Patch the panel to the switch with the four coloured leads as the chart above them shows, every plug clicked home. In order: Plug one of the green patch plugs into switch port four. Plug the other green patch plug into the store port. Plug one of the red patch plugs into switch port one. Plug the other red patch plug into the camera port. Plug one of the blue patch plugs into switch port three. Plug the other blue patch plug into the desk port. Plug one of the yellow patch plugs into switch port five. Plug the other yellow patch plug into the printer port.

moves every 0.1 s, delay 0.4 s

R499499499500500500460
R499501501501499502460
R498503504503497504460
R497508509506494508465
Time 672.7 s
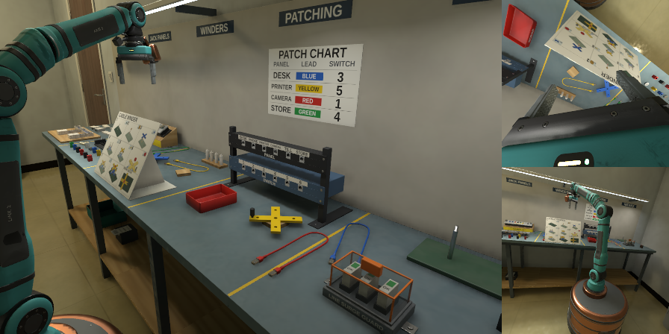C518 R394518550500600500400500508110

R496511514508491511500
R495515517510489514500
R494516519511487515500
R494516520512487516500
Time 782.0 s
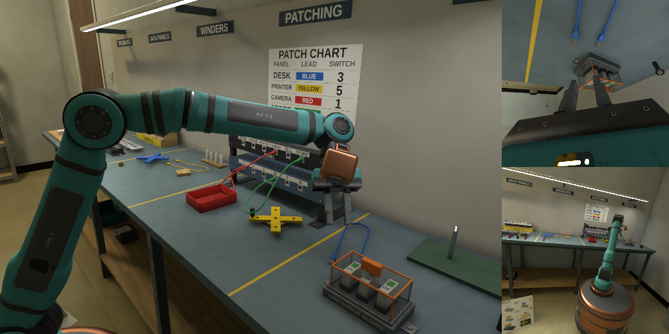C518 R554591409494581442599499488029

R515503501502512500500
R507501500501507500500
R502499500
hold
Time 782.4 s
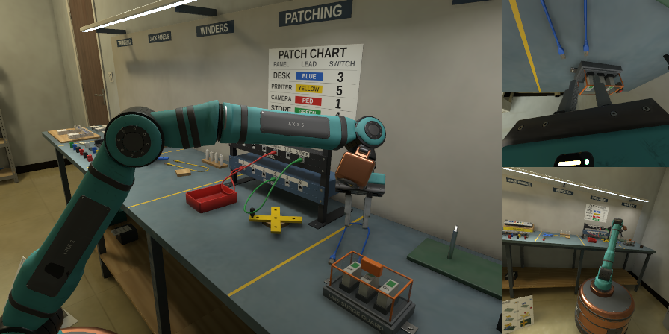C518 R564593411480582447593499464029

hold
hold
hold
hold
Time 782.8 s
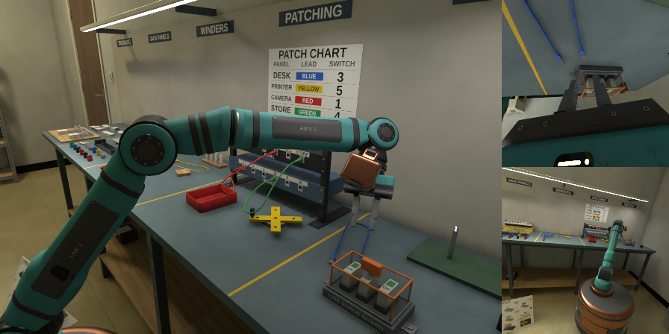C518 R566594411477583449591500458029

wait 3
R498508497497501501492
R497520495494501503500
R496535492491502505500
R496543491488503506500
R496541491489503506500
R496535492490503505500
R497525494
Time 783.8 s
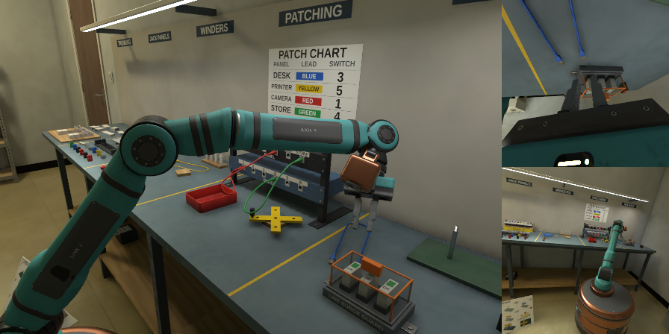C518 R566597410475581446591500458021

R498517496
R499513498
R499511499
R499507499
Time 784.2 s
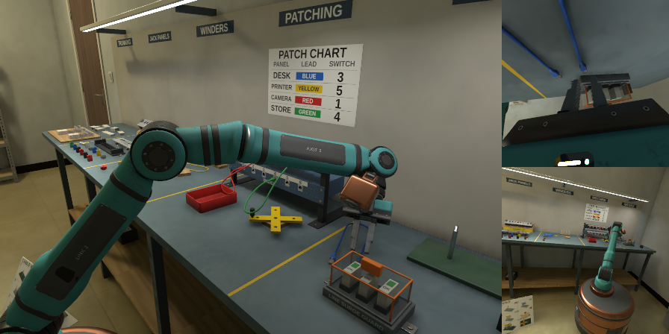C518 R565610408468572438589500455021

hold
R499500499
R499499499500500500479
hold
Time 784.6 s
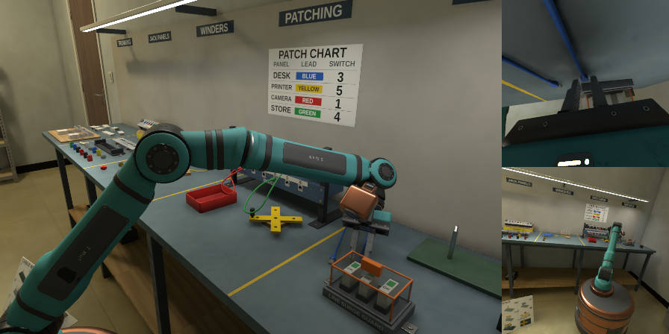C518 R565615407467571437589500454021

hold
hold
hold
hold
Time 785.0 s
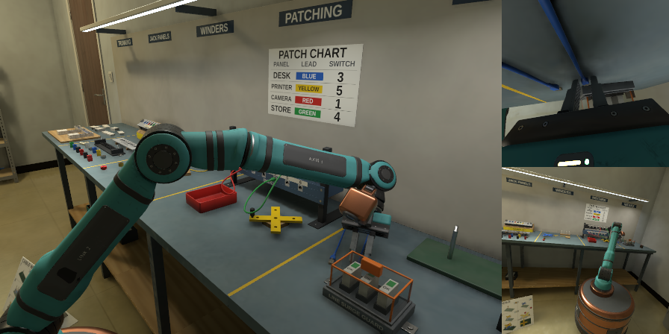C518 R565616407467571437589500454012

R499491500
R499483500500499500500
R499471499501497499500
R498463499502494499500
R497456499503491499500
R496452499504487499500
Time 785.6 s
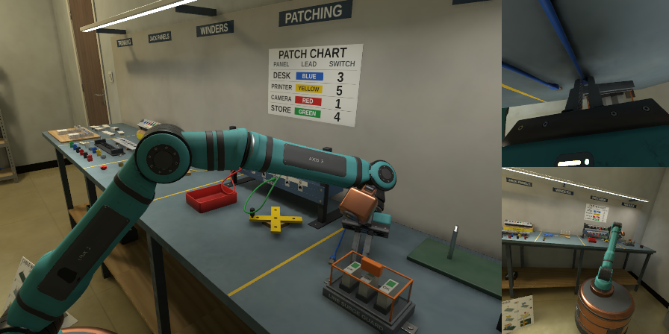C518 R565614407467571437589500454012

R496446499506484499500
R496442499507482498500
R494438499507480498500
R492436498506478498500
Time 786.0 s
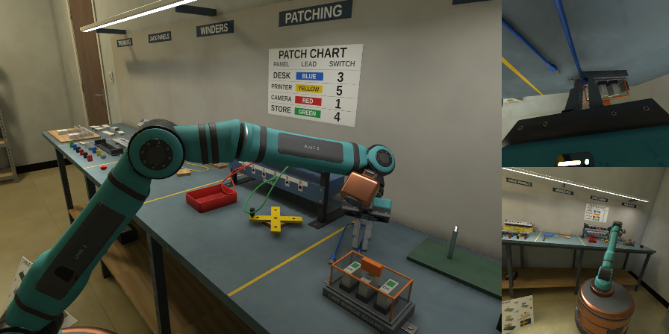C518 R564602407473573437592501462012

R490435497505476498500
R488433496505475498500
R485432495503474498500
R482431494502475498500
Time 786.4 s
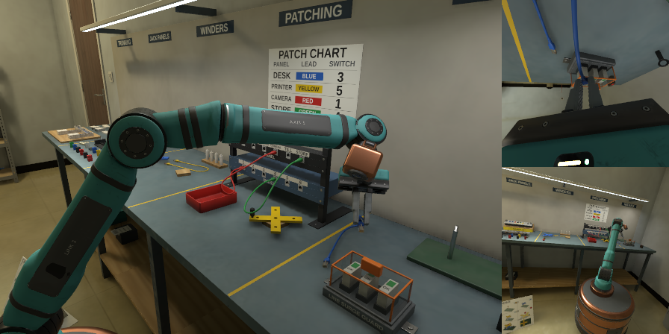C518 R563584407487577438598502482012

R480430493500475498500
R478429492499475498500
R477428491498476498500
R476427490497476498500
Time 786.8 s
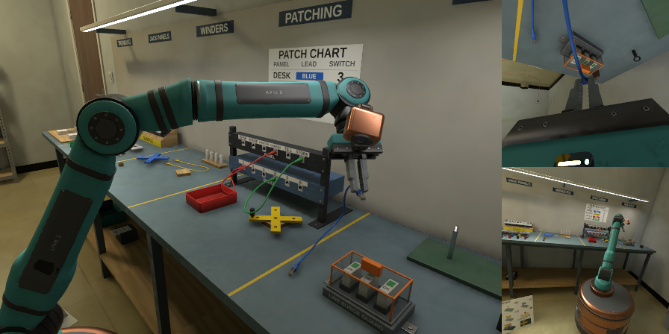C518 R559563406506580440600500510012

R475427490496476498500
R474427490496476498500
R475426491496476498500
R476427492497476498500
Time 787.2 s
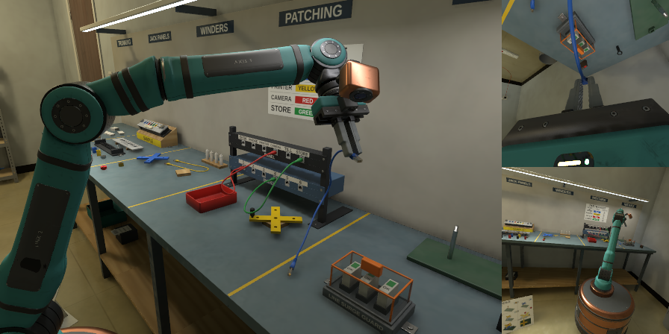C518 R552541404523579443593499536012

R471436496497476498500
R463447500498476498500
R455458504498476498500
R449465507499476499500
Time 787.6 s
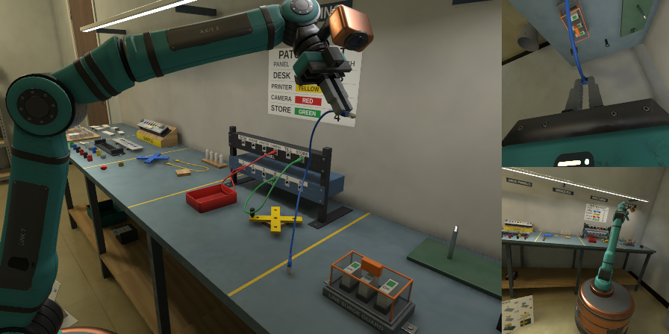C518 R545518401538576448581500559012

R445474512500476499500
R441481517500476500500
R436488523501476500500
R433492528501476500500
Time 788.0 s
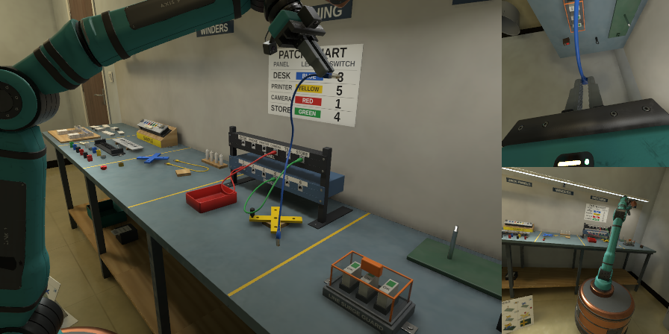C518 R533503402552574458562500578012

R434496534501476500500
R435498540501475500500
R439499546501475500500
R441499550501475500500
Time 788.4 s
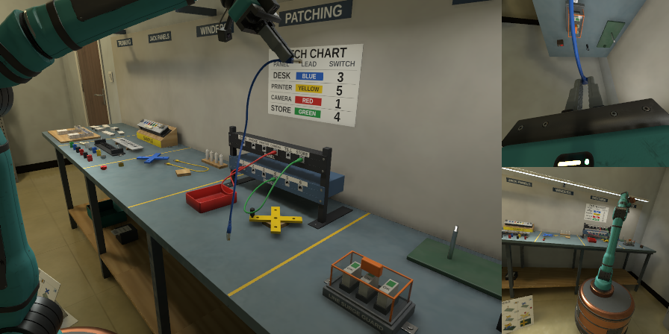C518 R514498409561574473540500592012

R443499554501476500500
R445499557500476501500
R447499559500476501500
R451500558501477501500
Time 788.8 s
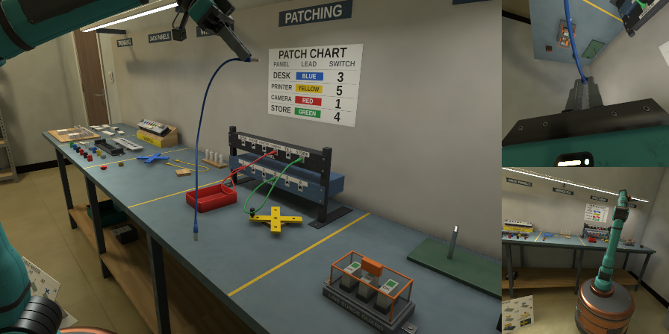C518 R494498423567574490514500599012

R464499542501483501500
R479499524
hold
hold
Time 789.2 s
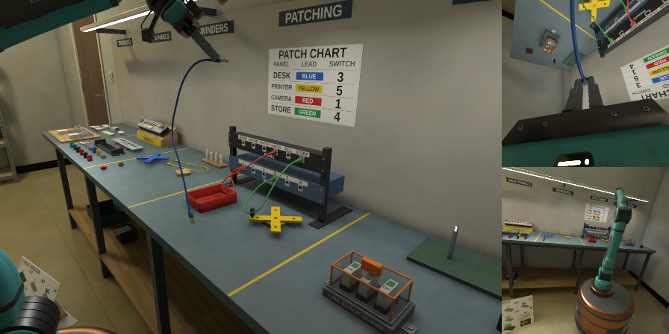C518 R477498441567574507488501599012

hold
hold
hold
hold
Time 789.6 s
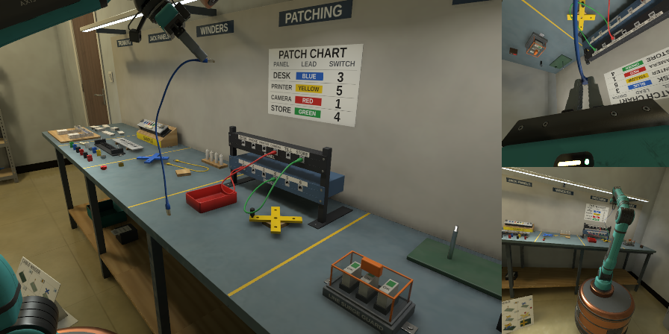C518 R472498447566574513480500598012

R500500498
hold
hold
hold
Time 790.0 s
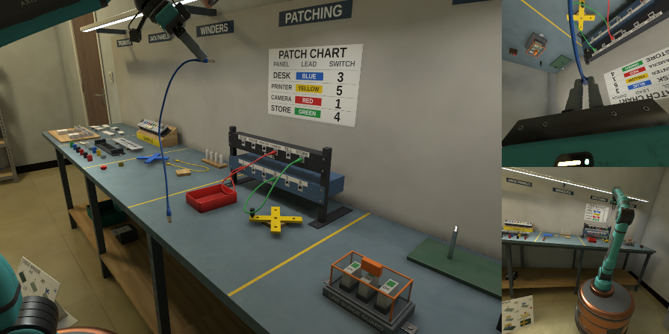C518 R472498447565574513480500598012

hold
hold
hold
R486500516500493500500
